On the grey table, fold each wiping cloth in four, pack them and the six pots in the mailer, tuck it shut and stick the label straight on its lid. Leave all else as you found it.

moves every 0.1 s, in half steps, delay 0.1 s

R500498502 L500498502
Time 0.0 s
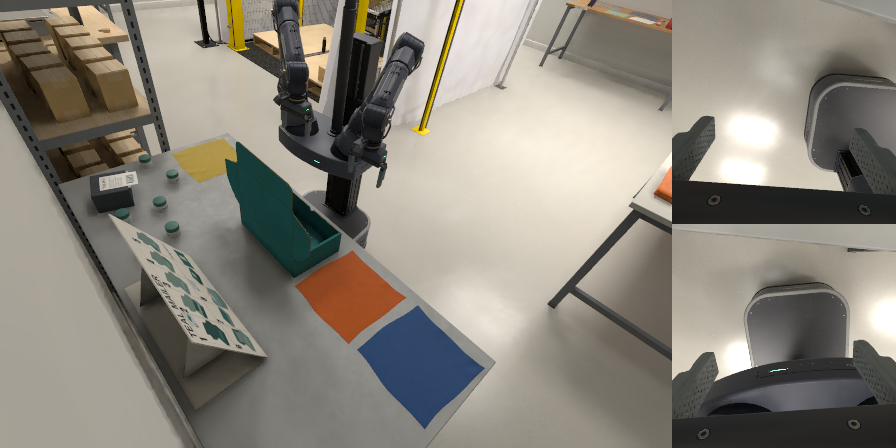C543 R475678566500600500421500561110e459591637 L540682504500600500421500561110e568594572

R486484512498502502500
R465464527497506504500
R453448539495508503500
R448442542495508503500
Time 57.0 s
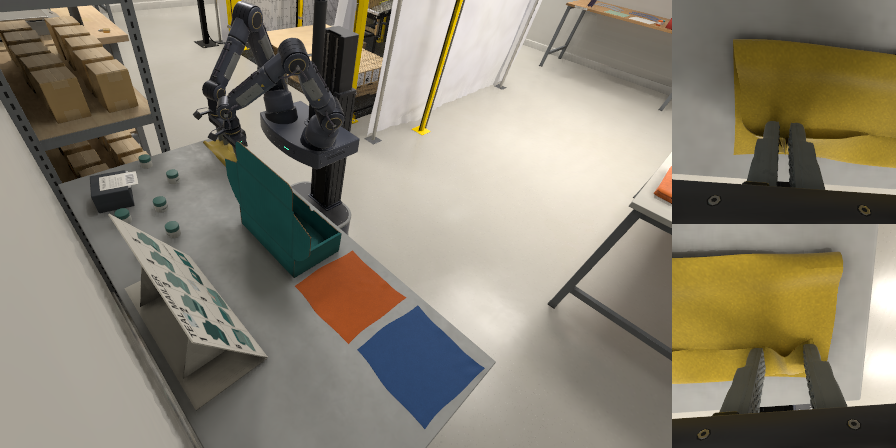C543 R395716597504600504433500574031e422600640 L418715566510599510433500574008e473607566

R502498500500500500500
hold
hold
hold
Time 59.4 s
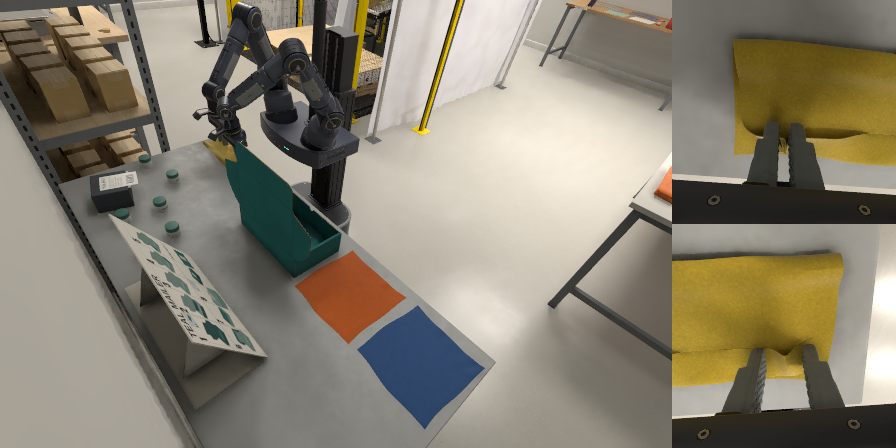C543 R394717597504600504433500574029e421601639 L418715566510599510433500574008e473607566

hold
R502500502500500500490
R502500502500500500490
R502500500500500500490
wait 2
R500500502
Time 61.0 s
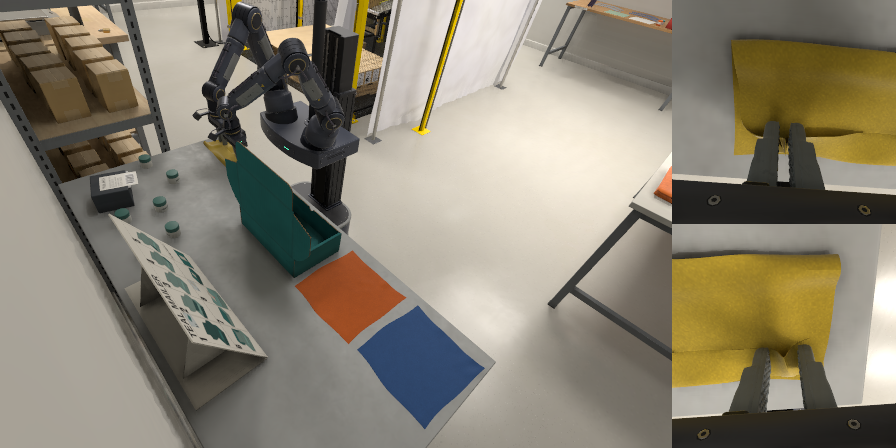C543 R394717597504600504433500574022e421601639 L418715566510599510433500574008e473607566

R500500502500500500500
hold
hold
hold
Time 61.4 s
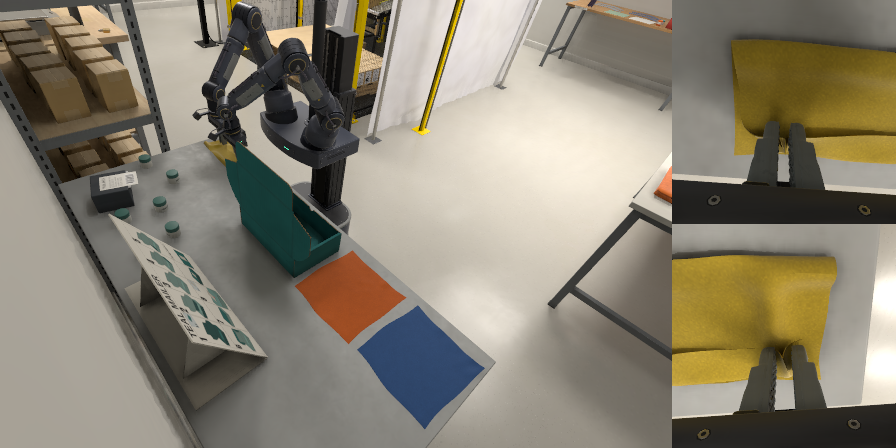C543 R394717597504600504433500574012e421601639 L418715566510599510433500574008e473607566

hold
hold
R502498500
R502494500
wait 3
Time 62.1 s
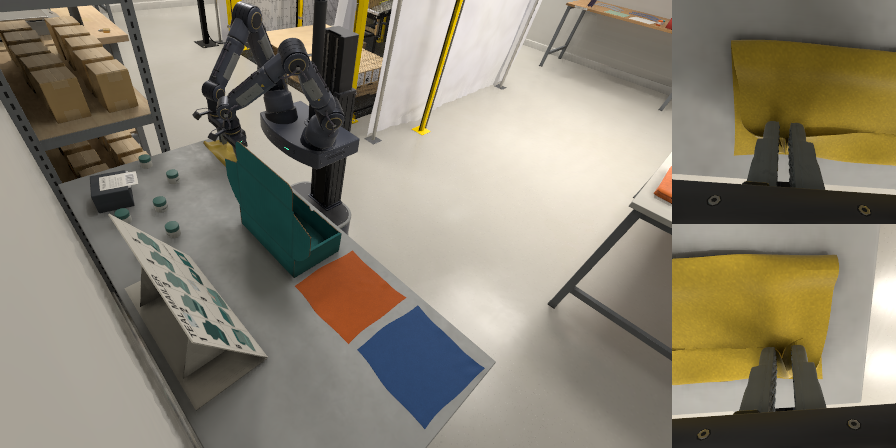C543 R394716597504600504433500574012e421601640 L418715566510599510433500574008e473607566

R502498502500500500494
R502498502500500500494
R502498502500500502494
hold
R500500502500500500495
hold
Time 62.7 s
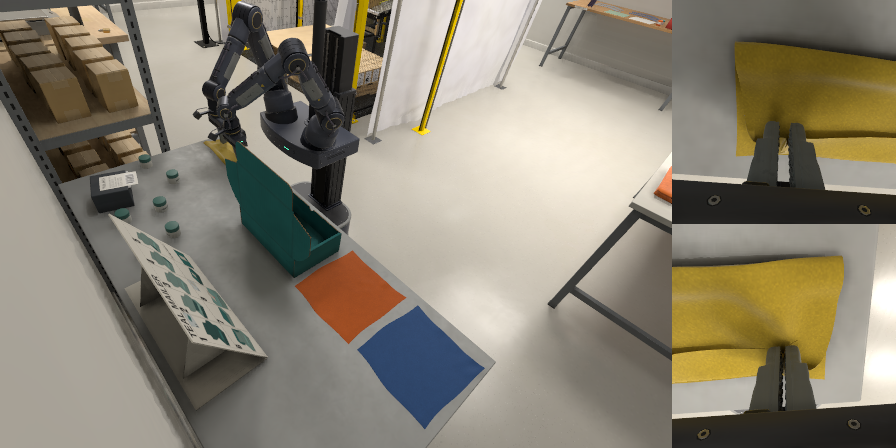C543 R394716597503600504433500574003e422600640 L418715566510599510433500574008e473607566

hold
hold
hold
hold
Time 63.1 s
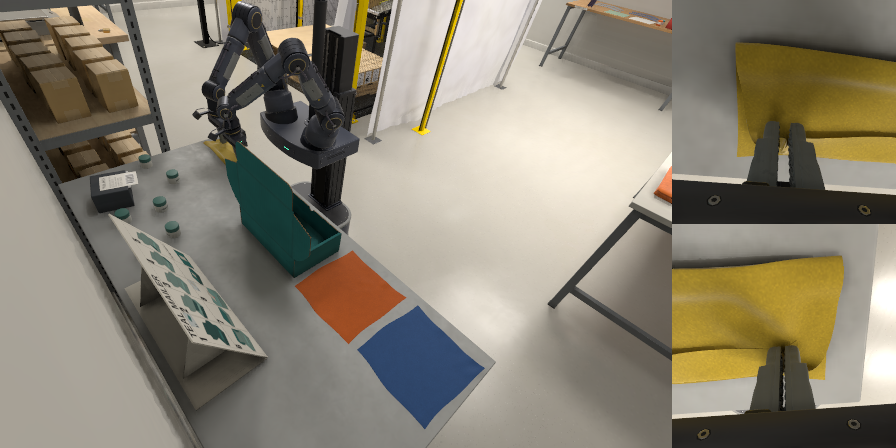C543 R394716597504600504433500574002e421600640 L418715566510599510433500574008e473607566

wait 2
R496488497498500502500 L496488497498500502500
R493476493 L493476495495500505500
R491470490498500502500 L491470492493500507500
R491470490498500502500 L493470493495500505500
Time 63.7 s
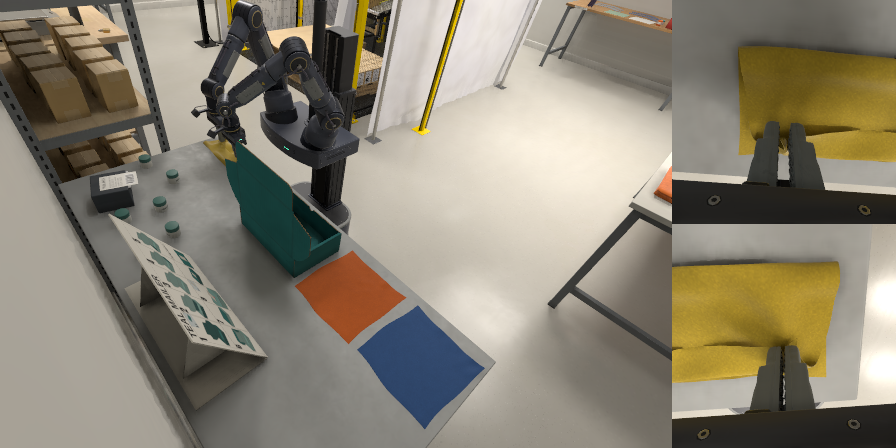C543 R393713596503600503433500574002e422600641 L417712565508599508433500574008e474606566

R489470492497500504500 L491470492495500505500
R489470492 L491470492495500505500
R489470492 L493470493495500505500
R489472490498500502500 L491472492495500505500
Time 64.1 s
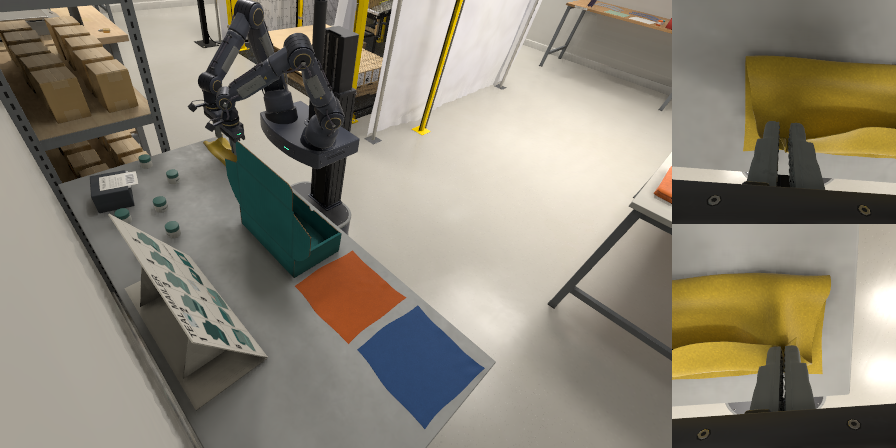C543 R391707594501600501433500574002e422598644 L415706563504600504433500574008e477603568

R491472490 L491470492495500507500
R491472492497500504500 L493472495495500505500
R495482495 L496482497495500503500
hold
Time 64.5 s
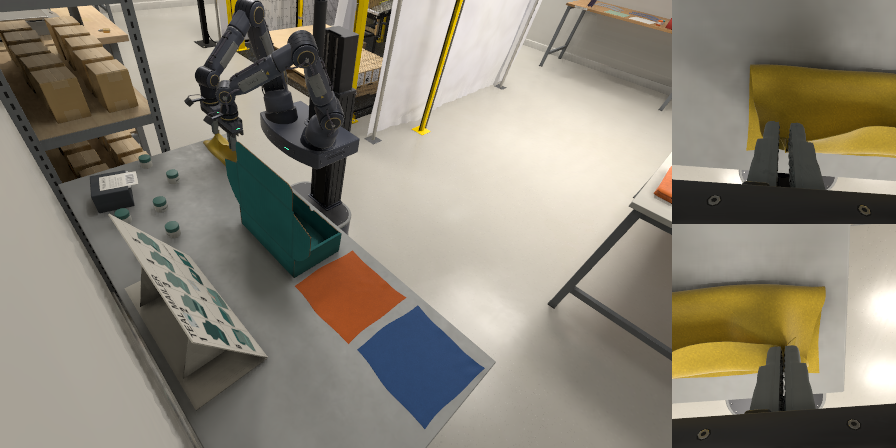C543 R389702592500600500433500574002e423597646 L413700561500600500433500574008e480601570

L500498500
R502498502
R500496500 L500496500
R489480492 L496482487
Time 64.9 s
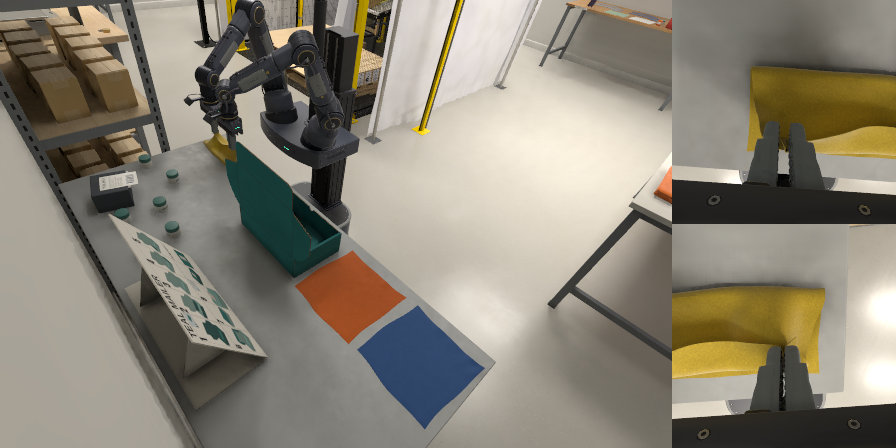C543 R389701592500600500433500574002e423597646 L413700561500600500433500574008e480601570

R479464482 L489464472
R473456477 L485456467
R473454477 L483456469
R475456480 L485458471
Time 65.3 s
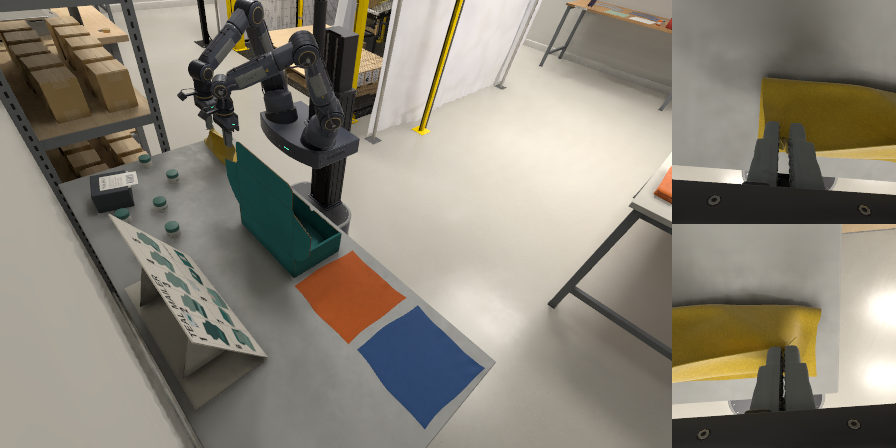C543 R384694587500600500433500574002e422598646 L411693555500600500433500574008e481601569

R475456480 L485456471
R475458482 L487458471
R476460484 L488458474
R478460486 L488458478
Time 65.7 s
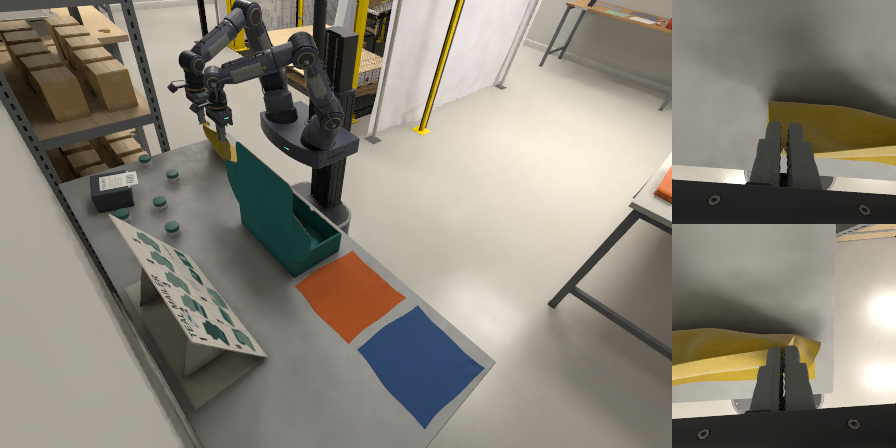C543 R379685583500600499432500574002e420599644 L407684550500600500433500574005e480602568

R478458486e497508483 L487458480
R478460488e497510483 L487460480
R480460488e494510485 L487460480
R481462491e492510487 L487460484
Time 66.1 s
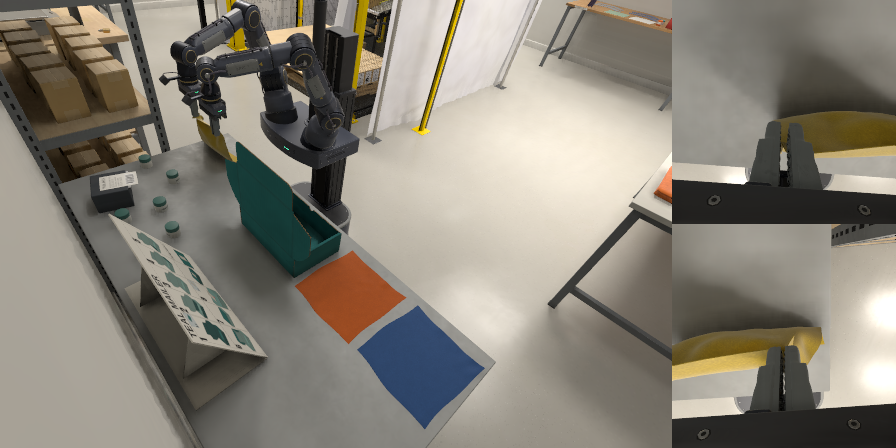C543 R375677579500600499432501574002e419600642 L403675546500600500433499574006e478603568

R481462491e492510485 L489460484
R481462493 L488462486
R481462493 L488462486
R485466493 L490464486
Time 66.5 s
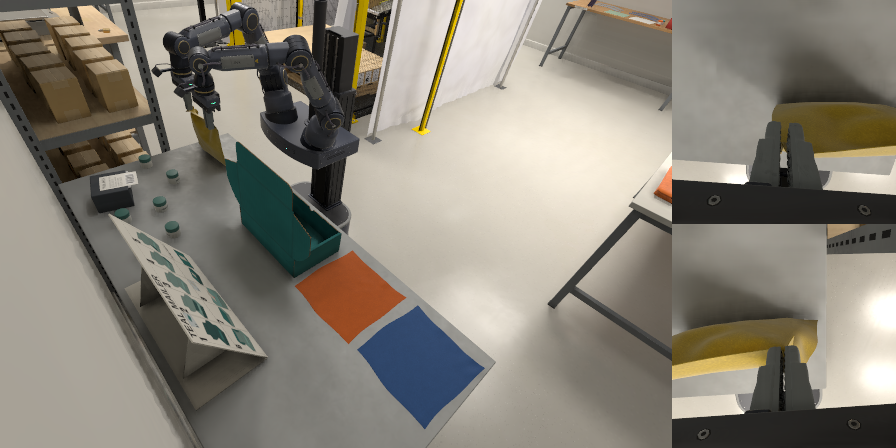C543 R372668576500600499432501574002e418602640 L400667543500600500433499574006e475605568

R485466493 L492466487
R485468493 L492466487
R487468496 L494466489
R489470496 L494468489
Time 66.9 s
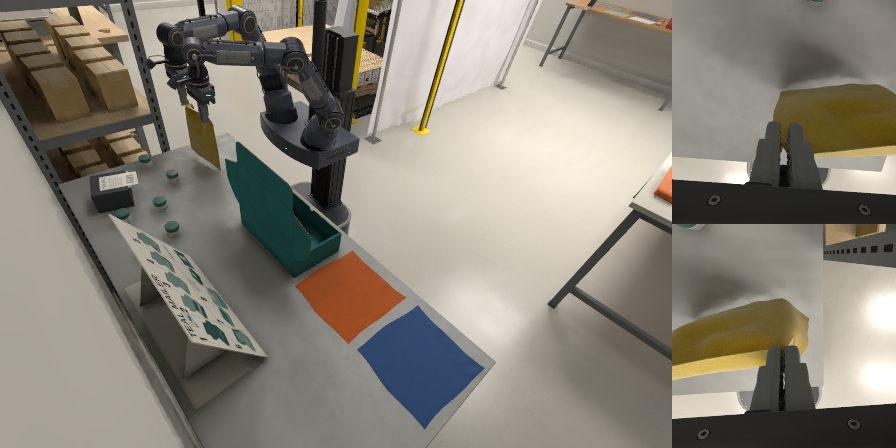C543 R369661573500600499432501574002e416604637 L397660540500600500433499574006e471607567

R489470496 L494468489
R489472496 L494472489
R488474498 L495474491
R492484501 L501482494
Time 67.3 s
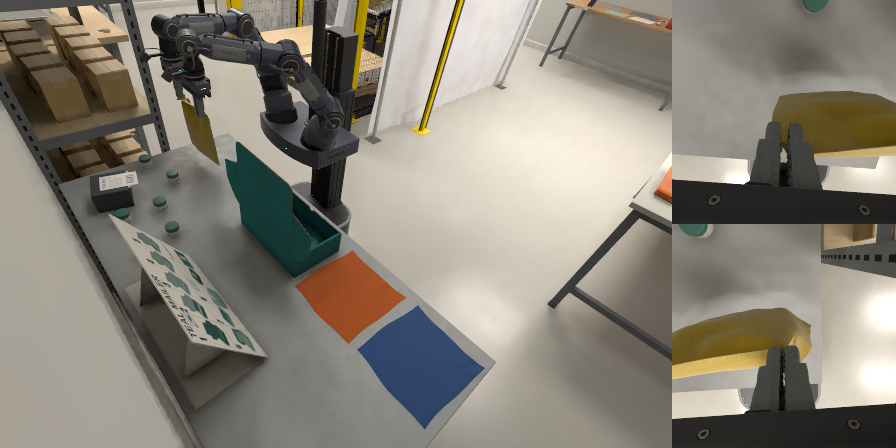C543 R367655572500600499432501574002e414606635 L395654538500600500433500574005e468609567

R495494503
hold
hold
hold
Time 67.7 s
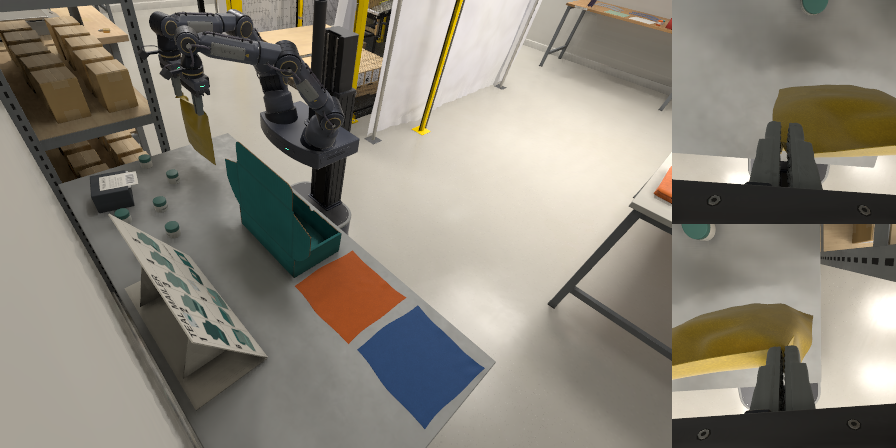C543 R367654571500600499432501574002e413607634 L395653538500600500433500574006e466610567

hold
hold
hold
hold
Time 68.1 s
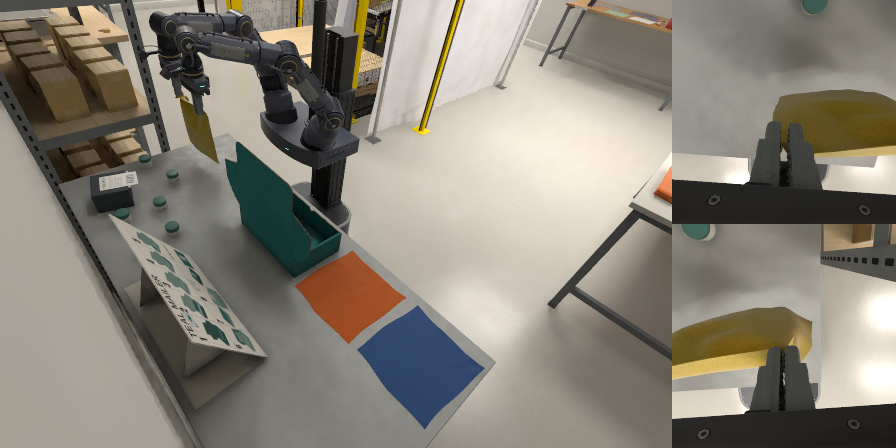C543 R367654571500600499432501574002e413607634 L395653538500600500433500574006e466610567

hold
hold
hold
hold
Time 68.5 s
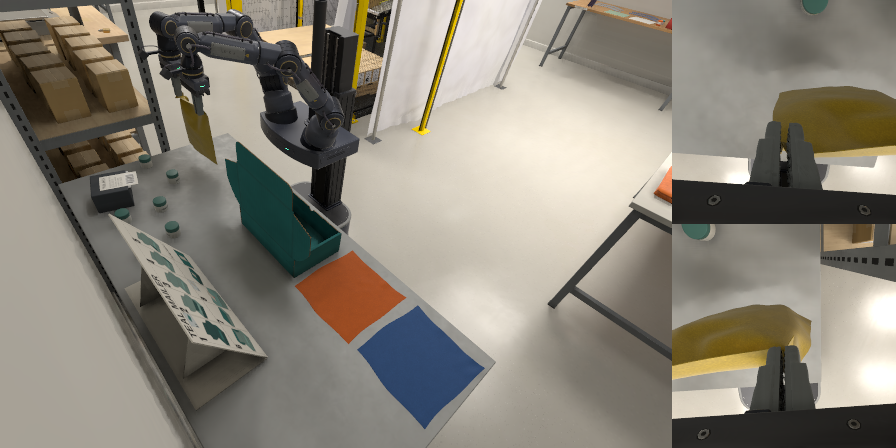C543 R367654571500600499432501574002e413607634 L395653538500600500433500574006e466610567

hold
hold
hold
hold
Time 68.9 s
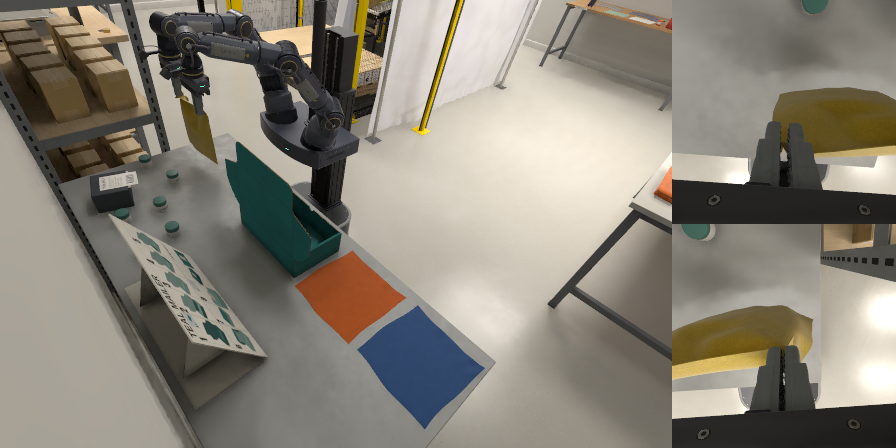C543 R367654571500600499432501574002e413607634 L395653538500600500433500574006e466610567

hold
hold
hold
hold
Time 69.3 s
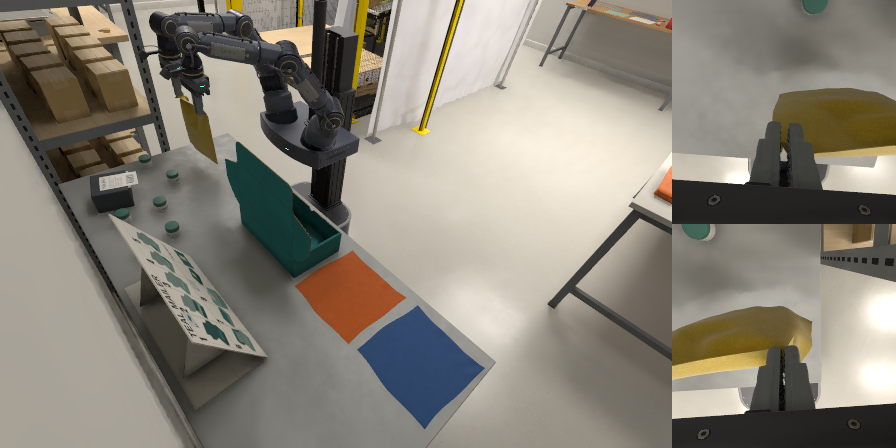C543 R367654571500600499432501574002e413607634 L395653538500600500433500574006e466610567

hold
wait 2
L502500498
R492504499 L497502493
R487506494 L491504490
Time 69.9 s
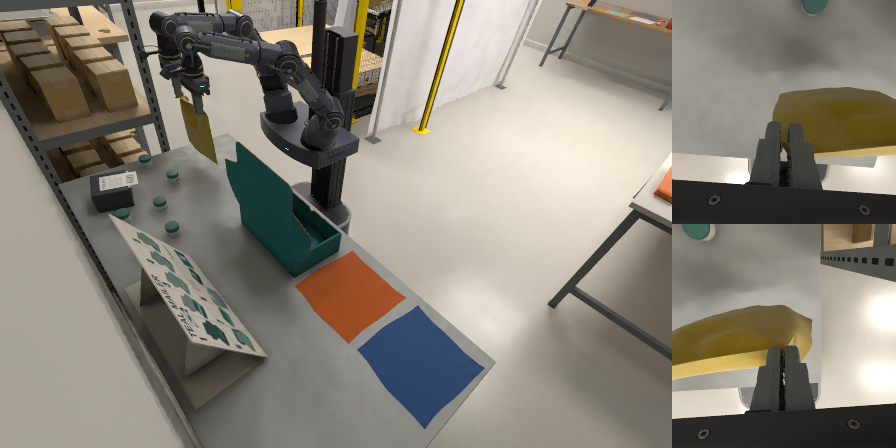C543 R367654571500600499432501574002e413607634 L395653538500600500433500574005e466610567

R486508489 L488508488
R486508489 L488508488
R486508487 L488506488
R488508488 L488506488
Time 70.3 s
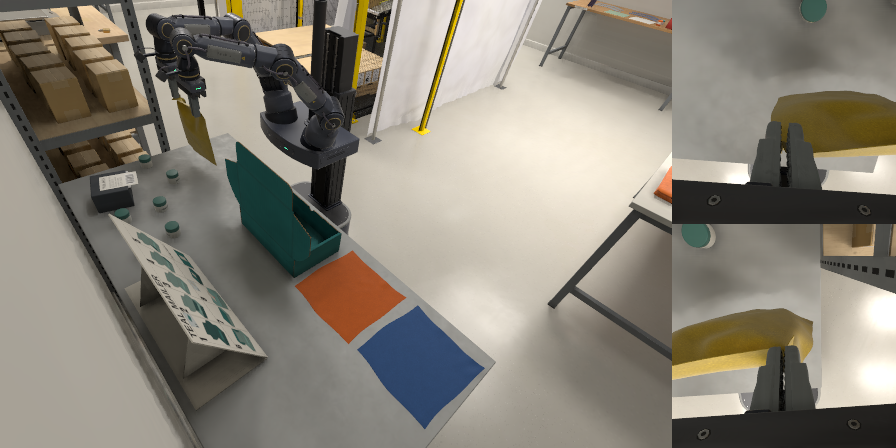C543 R364655569500600500432500574002e411610631 L392654536500600500433500574005e462613567

L493506493500500500495
R498502500
hold
hold
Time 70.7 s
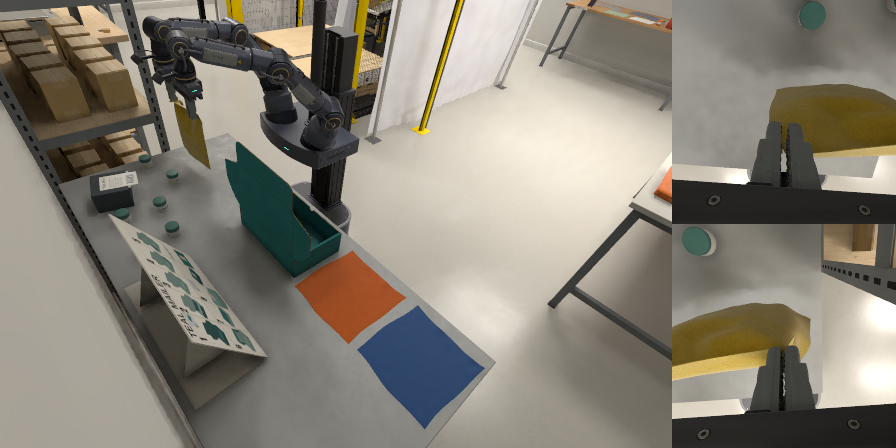C543 R363656567500600500433500574002e409613628 L390655534500600500433499574005e459616566

hold
hold
hold
R505504509 L508502503
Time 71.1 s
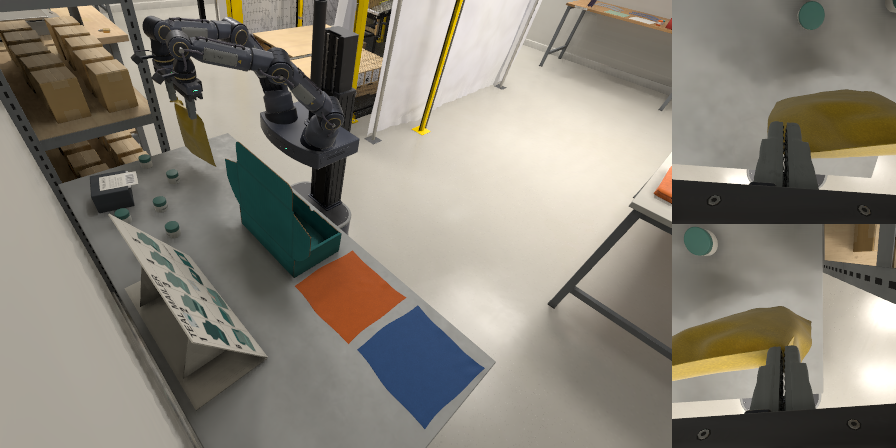C543 R363656566500600499432500574002e409613628 L390655535500600501433499574002e459616566

R510508514 L513508508
R513510516 L518510513
R513512518 L520510515
R515512519 L520512515
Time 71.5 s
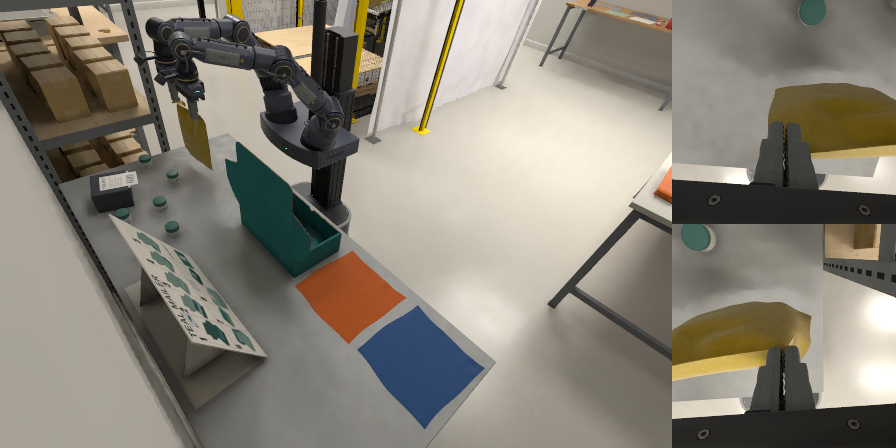C543 R364658568500600499432500574002e411610631 L391657536500600500433499574002e462613566

R517512519 L520512515
R519510521 L524510516
R518510523 L523508518
R520512524 L525510520
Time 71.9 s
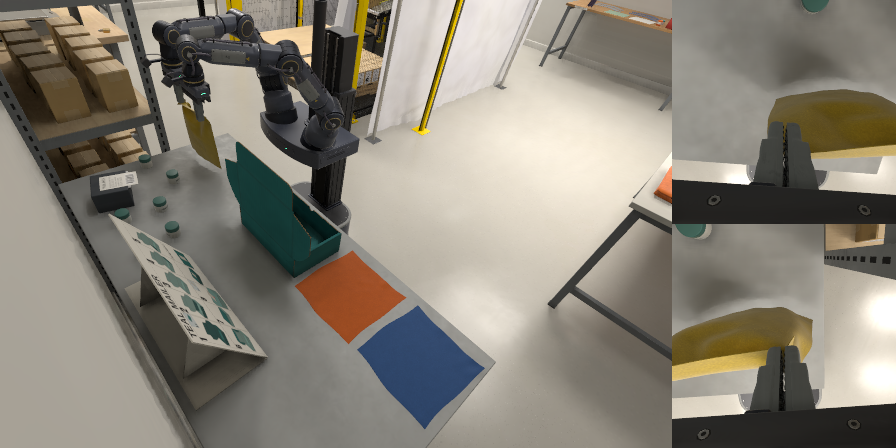C543 R368660571500600499432500574002e414606635 L395659539500600500433499574002e468609567

R520512524 L525512520
R519512521 L523512518
R518514523 L523512518
R520516524 L525514520
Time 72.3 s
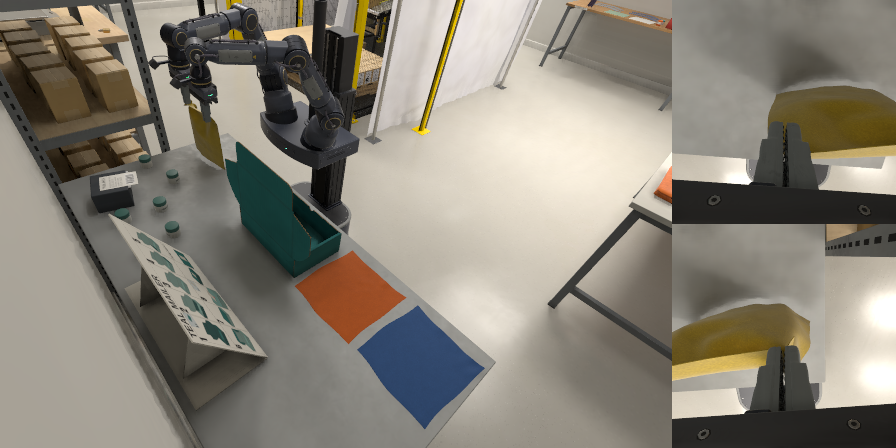C543 R372663575500600499432500574002e418602640 L399662543500600500433499574002e474605568

R520516524 L525516520
R518516523 L523516518
R519518521 L523516518
R519520521 L523518518
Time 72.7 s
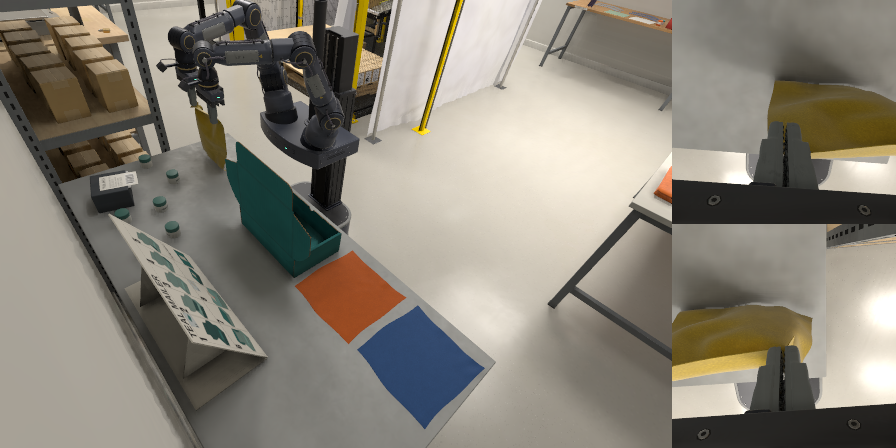C543 R377666579500600499432500574002e420599644 L403665547500600500433499574002e479602570

R518520523 L523520518
R518520523 L523520518
R519522521e512492510 L523520518
R521524522e513492508 L523522518
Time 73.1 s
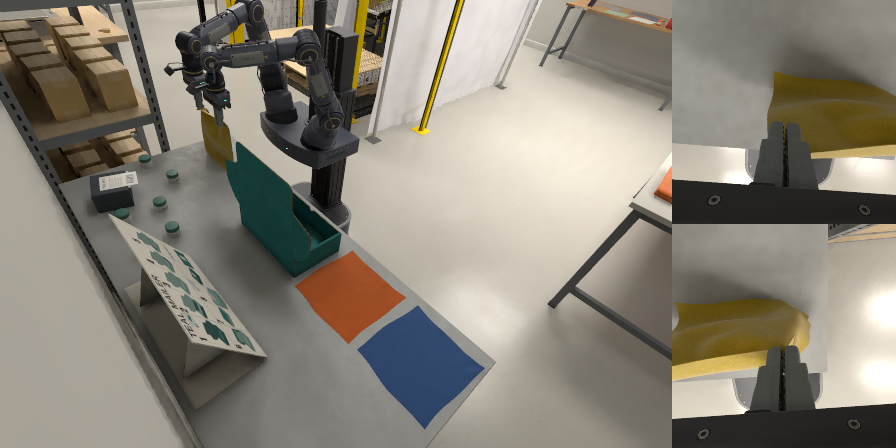C543 R381670583500600499432500574002e422597649 L408669551499600500433499574002e483600571

R521524522 L525524518
R518524523 L523526518
R518526523 L523526518
R519528521 L523526518
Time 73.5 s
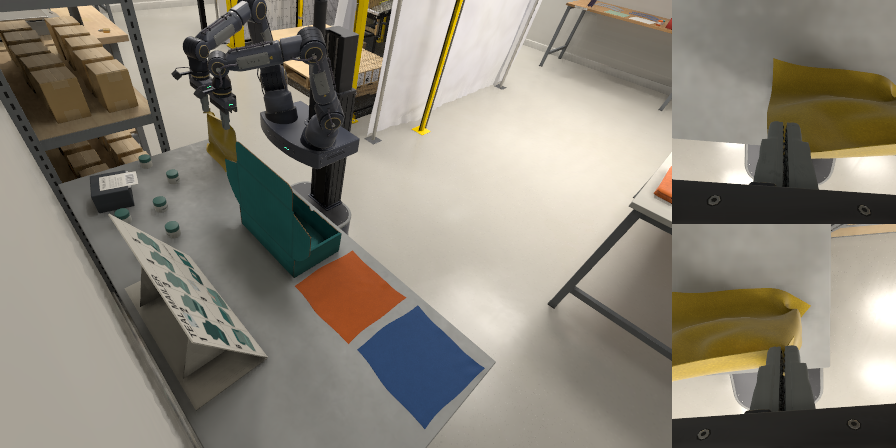C543 R385675587500600499432500574002e424595651 L412675555499600500433499574002e487598571

R521528522 L523526518
R521528522 L523528518
R520530524 L525528518
R518530523 L525530518
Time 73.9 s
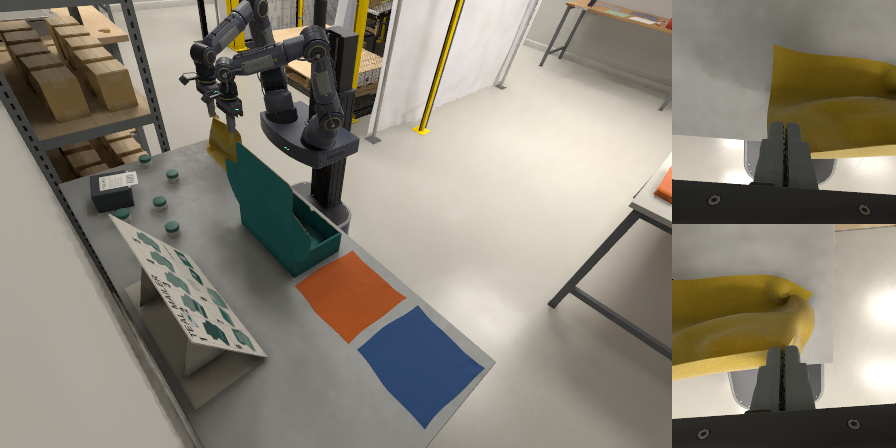C543 R389681590500600499433500574002e425594654 L416680559500600500433499574002e490597572

R519528521 L521528518
R512518514 L514518511
L508506503
R499502504 L504500501
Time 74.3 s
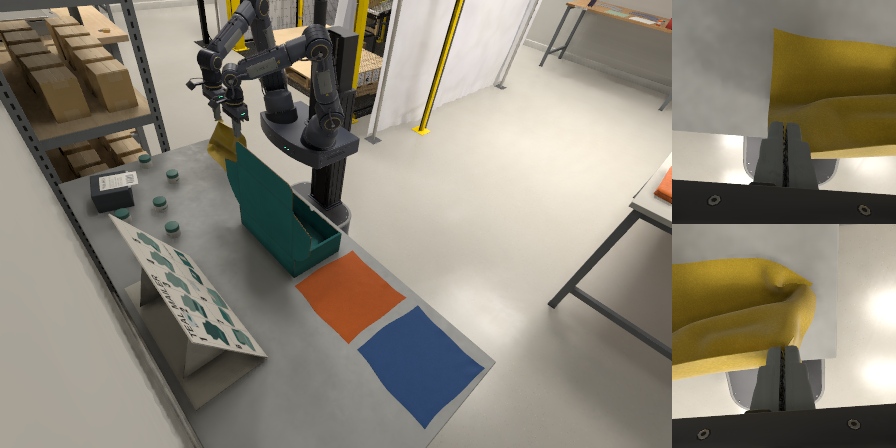C543 R393687594500600500432500574002e426593656 L419686562500600500433499574002e491597573

hold
hold
hold
L504500501
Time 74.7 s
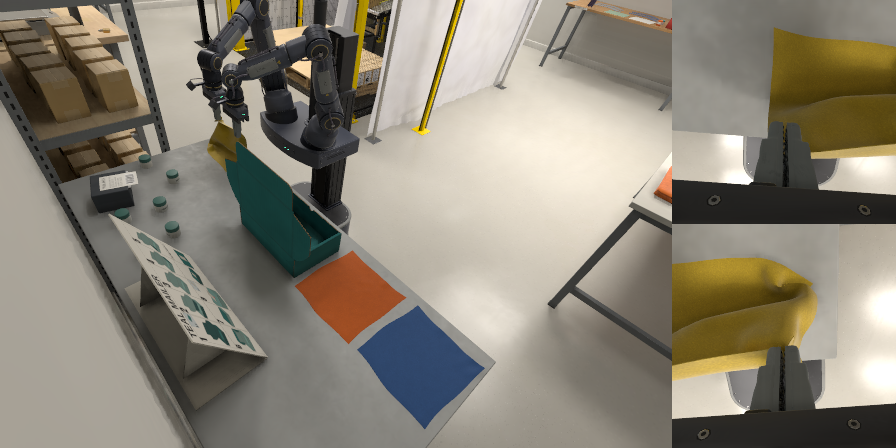C543 R393687594500600499432500574002e426593656 L420686562500600500433499574002e491597573

hold
hold
hold
R503508509 L508506503
R508516512 L513516508
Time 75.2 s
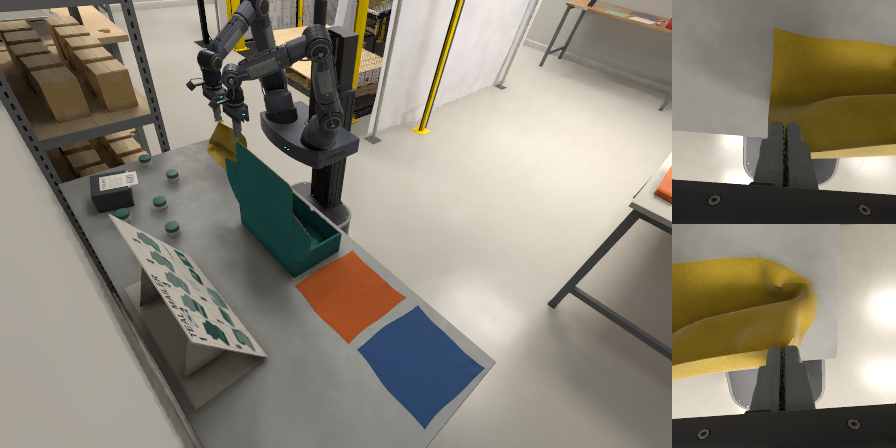C543 R393687594500600499432500574002e426593656 L420686562500600500433499574002e491597573

R510520514 L514520511
R510520514 L514518511
R510520514 L514520511
R510520512 L513518508
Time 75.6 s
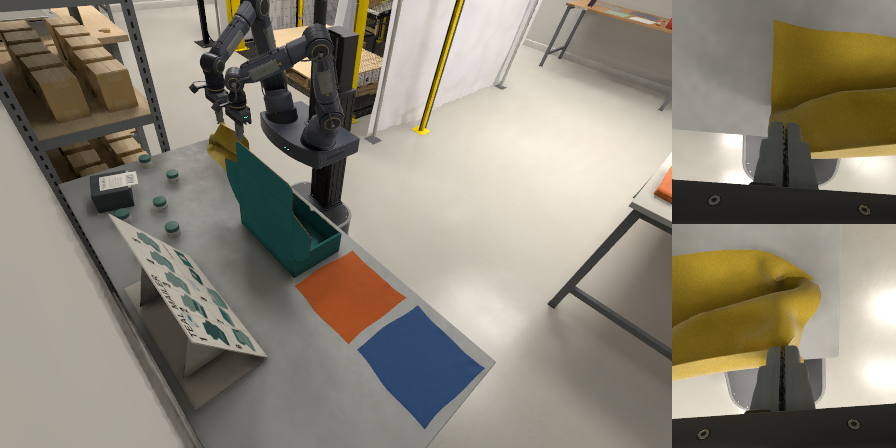C543 R395691596500600500433500574002e426593656 L422690564500600500433499574002e492596573

R507512509 L509512506
hold
hold
hold
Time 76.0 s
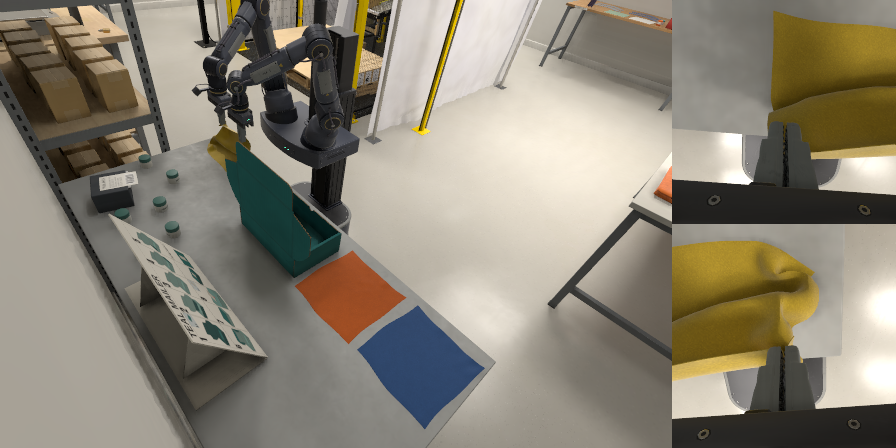C543 R396693597500600499433500574002e426593656 L423692565499600500433499574002e492596573

hold
R494506499 L497504493
R487514492 L490512488
R482516489 L486516486
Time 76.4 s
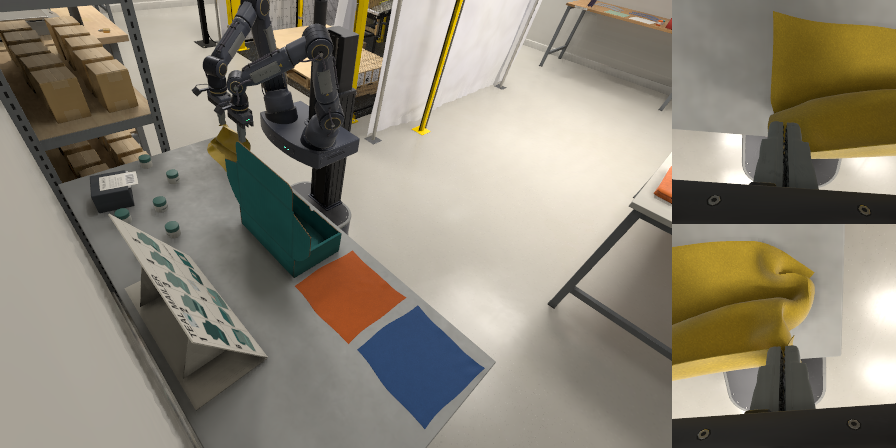C543 R396694597500600499433500574002e426593656 L422693565499600500433499574002e491597573

R482516489 L487516484
R482516489 L487514484
R480516486 L485516483
R480518485 L483518483
